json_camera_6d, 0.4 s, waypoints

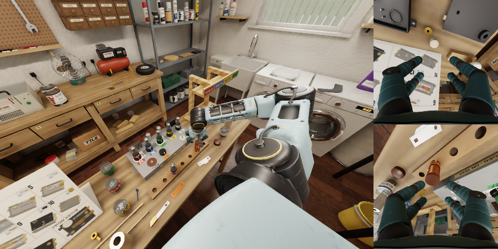R 54 74 698, 3 45 89, -98 17 -5, 38, tips 19 -28 131, 19 27 131, -19 27 131, -19 -27 131. L -594 513 257, -32 64 70, -42 56 -71, 50, tips 19 33 131, 19 -33 131, -19 -33 131, -19 33 131. Base. Camera 678, 0 -71 -70
{"right": {"position": [0.054, 0.074, 0.698], "rotation": [0.177, 0.876, -0.449, -0.984, 0.171, -0.053], "gripper": 0.038, "thumb": [0.019, -0.028, 0.131], "index": [0.019, 0.027, 0.131], "middle": [-0.019, 0.027, 0.131], "ring": [-0.019, -0.027, 0.131]}, "left": {"position": [-0.594, 0.513, 0.257], "rotation": [0.848, 0.522, -0.090, -0.422, 0.565, -0.709], "gripper": 0.050, "thumb": [0.019, 0.033, 0.131], "index": [0.019, -0.033, 0.131], "middle": [-0.019, -0.033, 0.131], "ring": [-0.019, 0.033, 0.131]}, "base": [0.000, 0.000, 0.000]}

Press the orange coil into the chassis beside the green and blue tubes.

{"right": {"position": [0.065, 0.080, 0.700], "rotation": [0.165, 0.876, -0.453, -0.986, 0.164, -0.041], "gripper": 0.039, "thumb": [0.019, -0.028, 0.130], "index": [0.019, 0.028, 0.131], "middle": [-0.019, 0.027, 0.131], "ring": [-0.019, -0.028, 0.130]}, "left": {"position": [-0.594, 0.513, 0.257], "rotation": [0.848, 0.521, -0.090, -0.422, 0.564, -0.709], "gripper": 0.050, "thumb": [0.019, 0.034, 0.131], "index": [0.019, -0.033, 0.131], "middle": [-0.019, -0.033, 0.131], "ring": [-0.019, 0.033, 0.131]}, "base": [0.000, 0.000, 0.000]}
